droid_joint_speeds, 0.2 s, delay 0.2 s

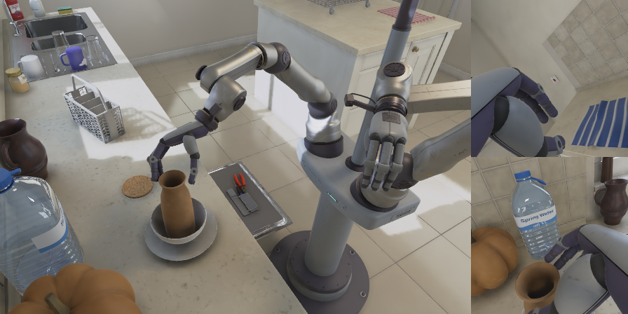R joints -26 47 52 142 -36 -96, 701 93 206, 36 62 -70, 87 -49 1, 73, tips 17 6 137, 27 96 138, 5 95 138, -15 91 134. L joints -34 -19 137 -91 82 104, 358 362 304, 39 42 -82, -56 -60 -57, 28, tips 17 -29 137, 24 -73 137, 6 -73 137, -14 -75 134. Camera 797 686 770, -31 -69 -65, -92 40 0

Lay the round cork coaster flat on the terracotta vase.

[0.15, -0.33, 0.18, 0.12, -0.06, -0.27, 0.30, 0.000, 0.000, 0.000, 0.000, 0.000, 0.000, 0.000, 0.000, 0.000, 0.000, 0.000, 0.000, 0.00, 0.00, 0.00, 0.00, 0.00, 0.00, 0.74, 0.000, 0.000, 0.000, 0.000, 0.000, 0.000, 0.000, 0.000, 0.000, 0.000, 0.000, 0.000]
